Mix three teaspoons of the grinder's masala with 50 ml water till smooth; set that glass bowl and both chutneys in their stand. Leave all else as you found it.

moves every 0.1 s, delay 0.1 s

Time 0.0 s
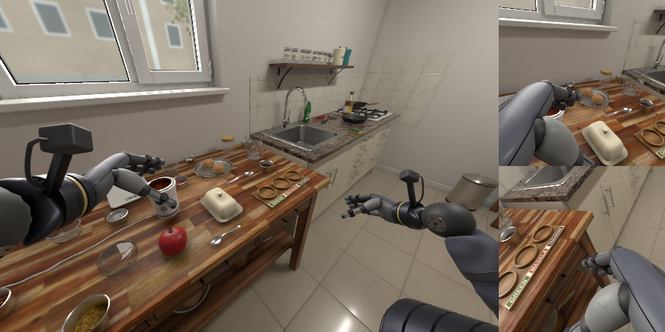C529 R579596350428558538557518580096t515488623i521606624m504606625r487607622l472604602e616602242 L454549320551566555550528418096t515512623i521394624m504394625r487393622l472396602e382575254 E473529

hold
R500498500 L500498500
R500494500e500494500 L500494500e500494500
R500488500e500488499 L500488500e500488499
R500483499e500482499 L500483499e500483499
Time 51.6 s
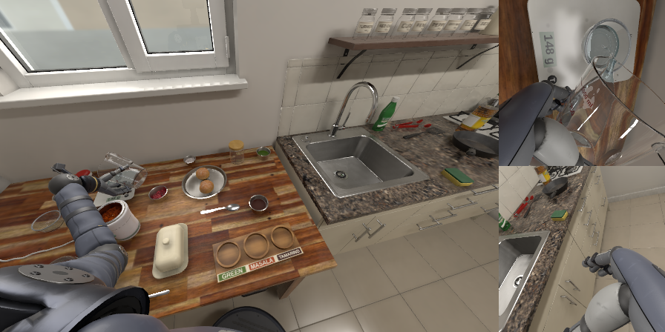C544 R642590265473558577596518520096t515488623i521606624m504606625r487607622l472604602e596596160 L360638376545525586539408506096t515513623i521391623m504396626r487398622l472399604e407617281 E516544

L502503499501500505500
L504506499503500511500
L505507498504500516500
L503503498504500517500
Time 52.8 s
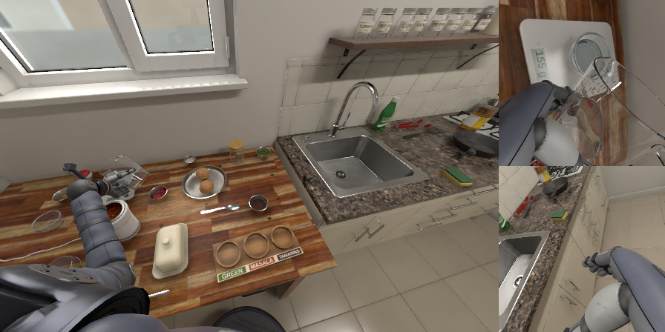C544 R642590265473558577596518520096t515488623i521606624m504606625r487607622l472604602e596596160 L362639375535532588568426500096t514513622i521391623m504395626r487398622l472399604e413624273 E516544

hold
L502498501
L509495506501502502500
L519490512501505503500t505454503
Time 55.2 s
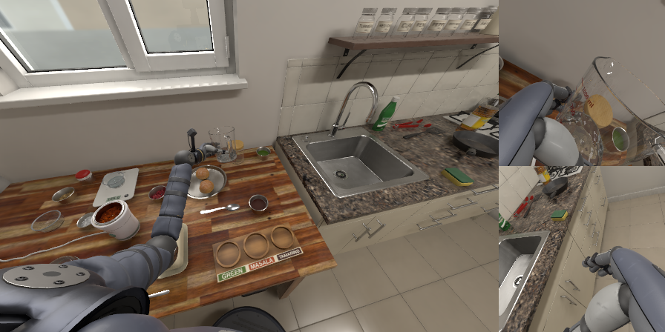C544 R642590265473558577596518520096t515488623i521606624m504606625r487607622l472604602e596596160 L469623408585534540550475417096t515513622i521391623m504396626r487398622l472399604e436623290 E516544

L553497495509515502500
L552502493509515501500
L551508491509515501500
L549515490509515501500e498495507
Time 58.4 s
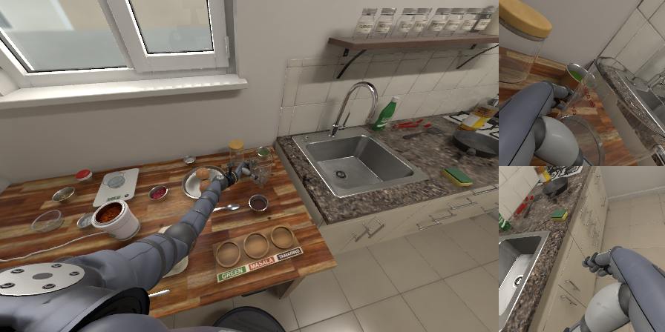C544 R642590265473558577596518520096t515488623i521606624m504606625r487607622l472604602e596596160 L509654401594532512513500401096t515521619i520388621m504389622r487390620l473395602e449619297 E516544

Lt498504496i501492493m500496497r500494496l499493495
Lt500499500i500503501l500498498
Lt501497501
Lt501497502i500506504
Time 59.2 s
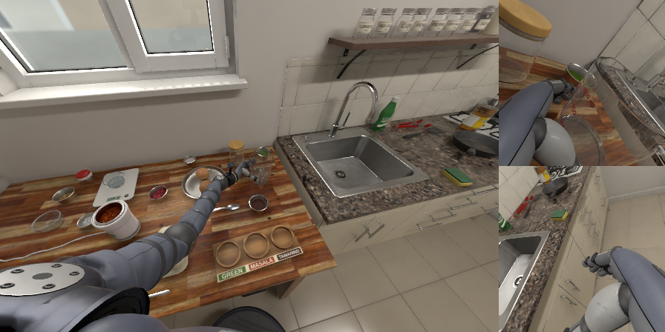C544 R642590265473558577596518520096t515488623i521606624m504606625r487607622l472604602e595596160 L509654401594532512513499401096t515523617i521383617m504383618r487382615l473388597e448619297 E516544

L480493497
L472489495
L467487495
L466487495
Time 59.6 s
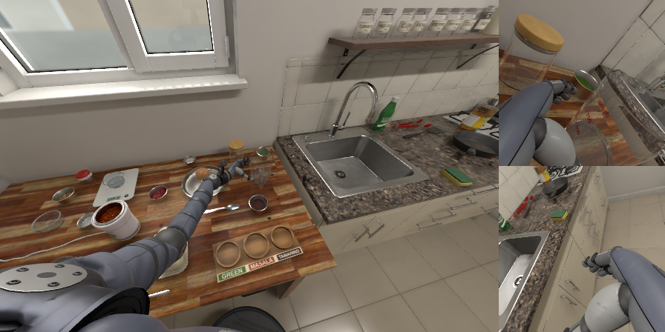C544 R642590265473558577596518520096t515488623i521606624m504606625r487607622l472604602e595596160 L499650400594532512513499401096t515523617i521383617m504383618r487382615l473388597e441621294 E516544

L470482494
L478475493500501499500
L488467490
L497458486500502499500
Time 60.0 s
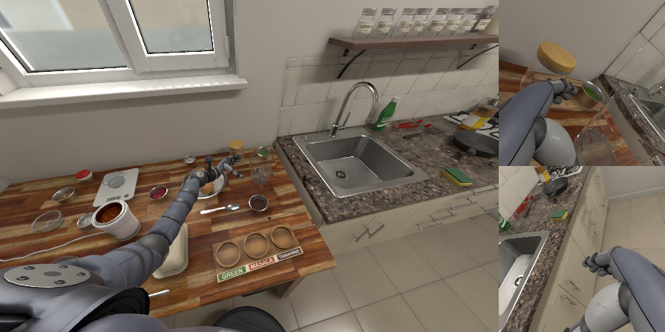C544 R642590265473558577596518520096t515488623i521606624m504606625r487607622l472604602e596596160 L488641397594531512513499401096t515523617i521383617m504383618r487382615l473388597e430622290 E516544

L502453481500503499500
L504454476
L502456472
L500458470500500500500
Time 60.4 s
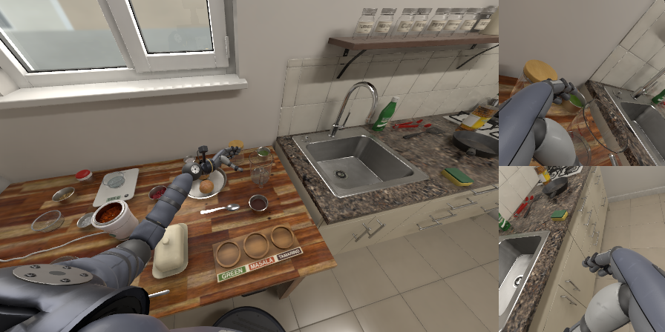C544 R642590265473558577596518520096t515488623i521606624m504606625r487607622l472604602e595596160 L489622388595531509510499401096t515523617i521383617m504383618r487382615l473388597e419621286 E516544

L499469472500499500500
L498489476500498500500
L498502484500498500500
hold
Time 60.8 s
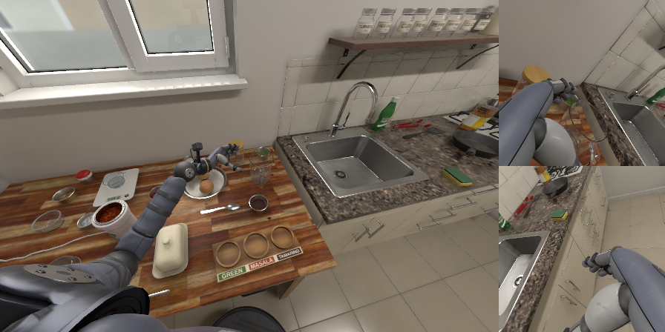C544 R642590265473558577596518520096t515488623i521606624m504606625r487607622l472604602e595596161 L488612377594532512513499401096t515523617i521383617m504383618r487382615l473388597e413622279 E516544

hold
hold
hold
hold
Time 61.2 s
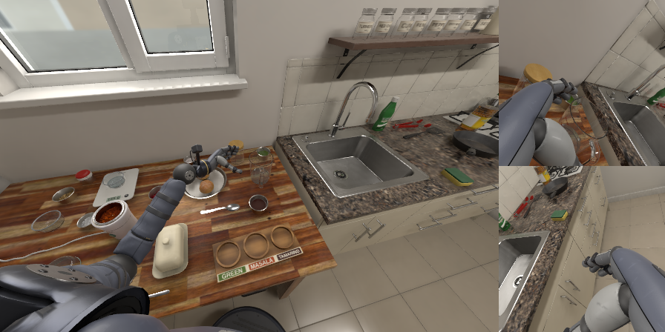C544 R642590265473558577596518520096t515488623i521606624m504606625r487607622l472604602e595596160 L488613376594532512513499401096t515523617i521383617m504383618r487382615l473388597e413623277 E516544

B496500497
B488500492
B478500486
L499498496 B469501481
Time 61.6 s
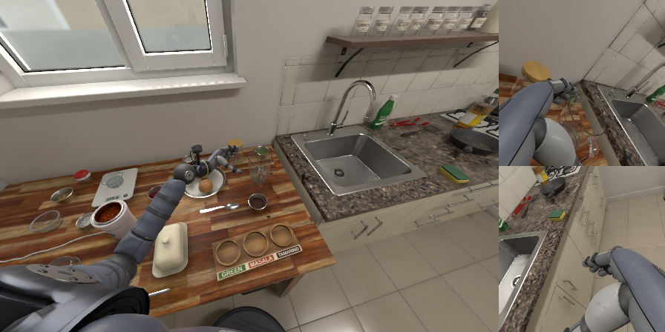C544 R642590265473558577596518520096t515488623i521606624m504606625r487607622l472604602e595596159 L488613376594532512513499401096t515523617i521383617m504383618r487382615l473388597e412623275 E516544

B462501476
R500499496 L500498497 B455501472
B448501469
R499499499 B442502464
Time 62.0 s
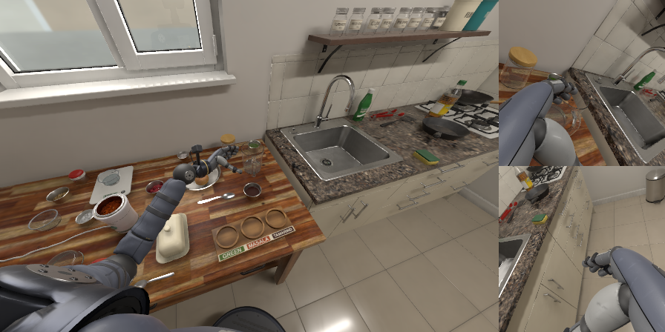C544 R642590265473558577596518520096t515488623i521606624m504606625r487607622l472604602e597596164 L488613376594532512513499401096t515523617i521383617m504383618r487382615l473388597e412623278 E516544

L500499498 B437502460
B434503459
B432503458
B430503458
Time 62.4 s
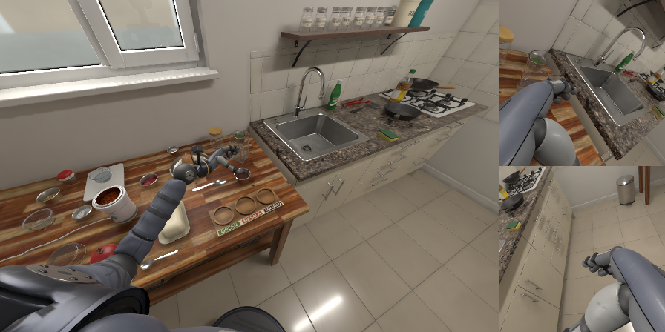C544 R642590265473558577596518520096t515488623i521606624m504606625r487607622l472604602e595596160 L488613376594532512513500401096t515523617i521383617m504383618r487382615l473388597e413623277 E516544

R499500501 B430503458
B431503458
B433503459
B436502462
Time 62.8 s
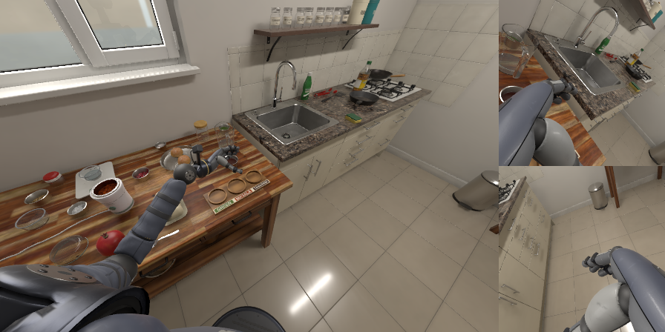C544 R642590265473558577596518520096t515488623i521606624m504606625r487607622l472604602e597596166 L488613376594532512513500401096t515523617i521383617m504383618r487382615l473388597e413623279 E516544

B441502464
B447502467
B453502470
B460501476
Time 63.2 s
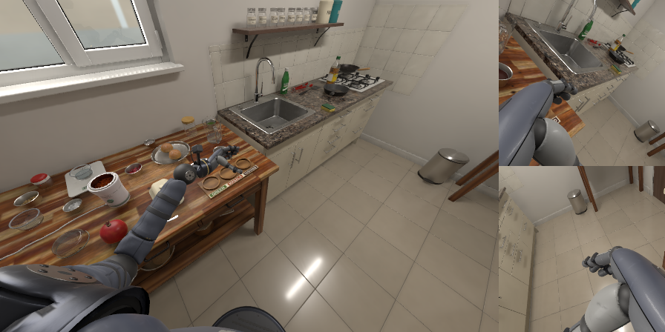C544 R642590265473558577596518520096t515488623i521606624m504606625r487607622l472604602e597596165 L488613376594532512513500401096t515523617i521383617m504383618r487382615l473388597e413623279 E516544

B467501481
L499501502 B476501486
R500500503 B485501491
R500501504 B494501497
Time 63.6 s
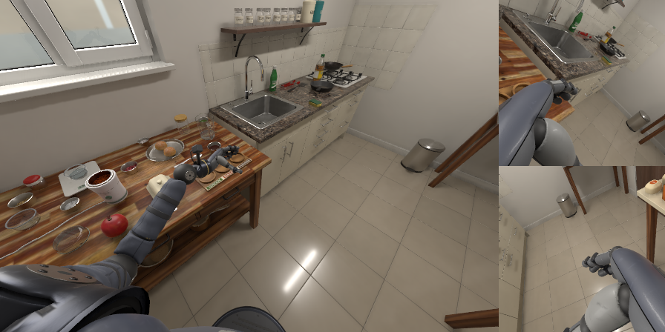C544 R642590265473558577596518520096t515488623i521606624m504606625r487607622l472604602e596596162 L488612377594532512513500401096t515523617i521383617m504383618r487382615l473388597e413623278 E516544

L500502503 B499500502
B500500507
B500500514
B500500522
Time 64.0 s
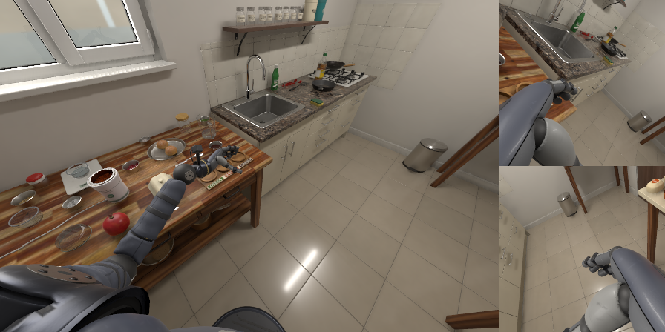C544 R642590265473558577596518520096t515488623i521606624m504606625r487607622l472604602e595596159 L488613376594532512513499401096t515523617i521383617m504383618r487382615l473388597e413623277 E516544

R499499499 L498499499 B500500530
B500500536
L499501501 B500500542
R500500502 B500500548
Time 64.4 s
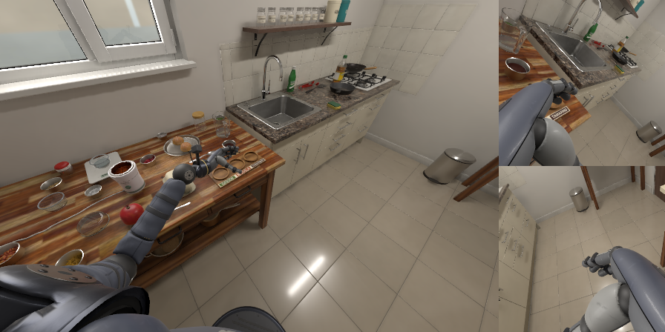C544 R642590265473558577596518520096t515488623i521606624m504606625r487607622l472604602e595596159 L488613376594532512513500401096t515523617i521383617m504383618r487382615l473388597e413623278 E516544

B500500554
B500500559
L499500500 B500501564
L499500500 B500501568
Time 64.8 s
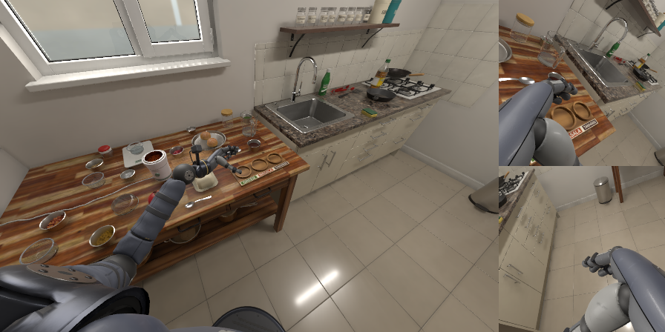C544 R642590265473558577596518520096t515488623i521606624m504606625r487607622l472604602e596596161 L488613376594532512513500401096t515523617i521383617m504383618r487382615l473388597e412623277 E516544

L499500500 B500501572
B500501576
R499499500 B499501579
B499501581
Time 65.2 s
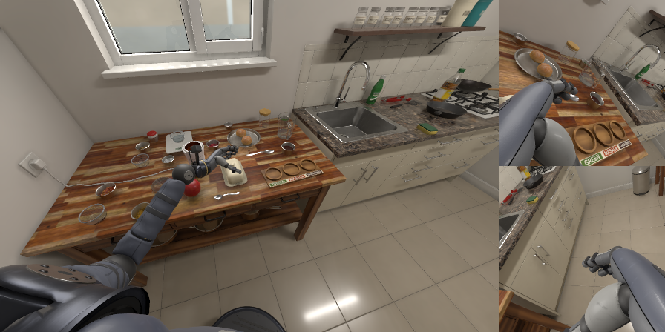C544 R642590265473558577596518520096t515488623i521606624m504606625r487607622l472604602e596596161 L487613376594532512513499401096t515523617i521383617m504383618r487382615l473388597e412623277 E516544

B500501583
R500500500 L499500500 B500501584
B500501584
B499501585
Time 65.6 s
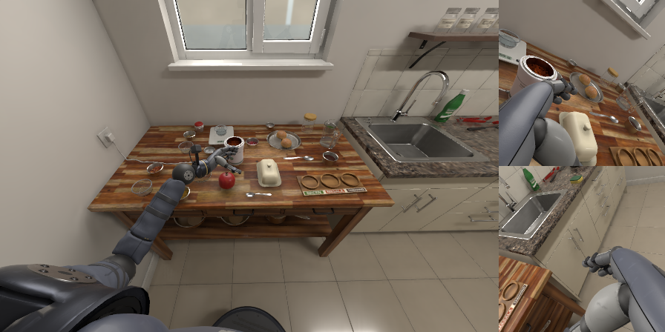C544 R642590265473558577596518520096t515488623i521606624m504606625r487607622l472604602e594596157 L487613376594532512513499401096t515523617i521383617m504383618r487382615l473388597e414623279 E516544

B499501585
B499501584
B500501582
B499501579
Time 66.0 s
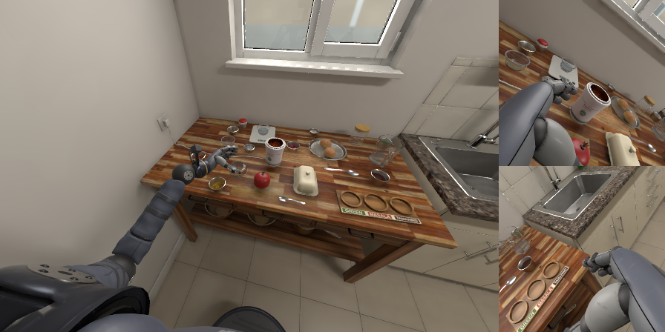C544 R642590265473558577596518520096t515488623i521606624m504606625r487607622l472604602e594596158 L487613376594532512513500401096t515523617i521383617m504383618r487382615l473388597e414623279 E516544

B499501576
B499501574
L500499499 B500501570
B499501565
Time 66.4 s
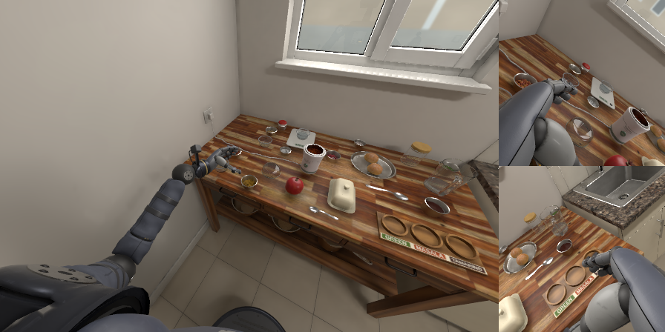C544 R642590265473558577596518520096t515488623i521606624m504606625r487607622l472604602e594596158 L487613376594532512513499401096t515523617i521383617m504383618r487382615l473388597e414623279 E516544

L501500500 B499501560
R500500499 B499501556
B499501551
R500500499 B499501544
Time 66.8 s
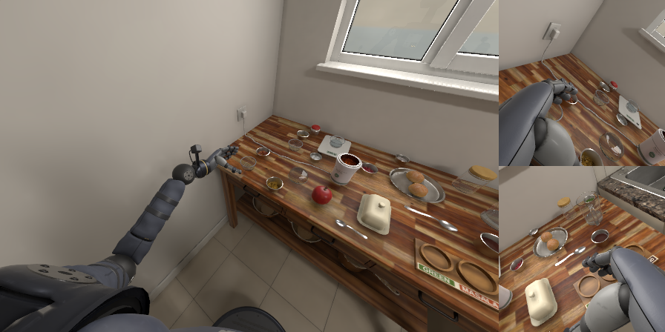C544 R642590265473558577596518520096t515488623i521606624m504606625r487607622l472604602e595596159 L487613376594532512513499401096t515523617i521383617m504383618r487382615l473388597e413623278 E516544

L501500500 B500501538
B500501531
B499501524
R501500499 B499501518
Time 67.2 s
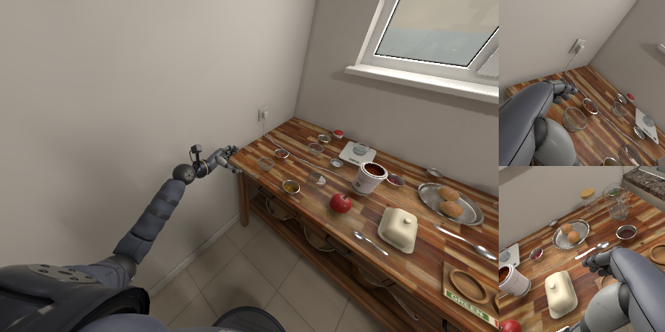C544 R642590265473558577596518520096t515488623i521606624m504606625r487607622l472604602e595596160 L488613376594532512513499401096t515523617i521383617m504383618r487382615l473388597e413623277 E516544

R500500497 L501499499 B499501512
R500500498
L501500500
hold
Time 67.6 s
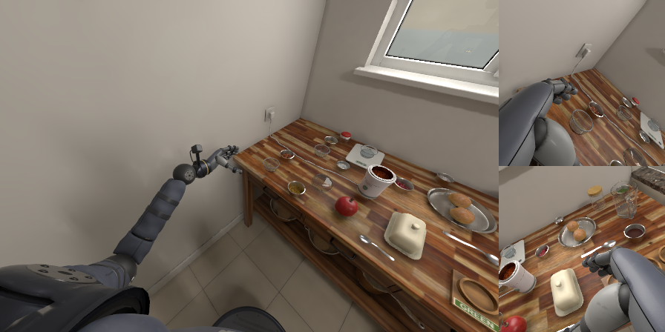C544 R642590265473558577596518520096t515488623i521606624m504606625r487607622l472604602e596596160 L488613376594532512513500401096t515523617i521383617m504383618r487382615l473388597e413623277 E516544

hold
hold
hold
Rm500499500 B500500500
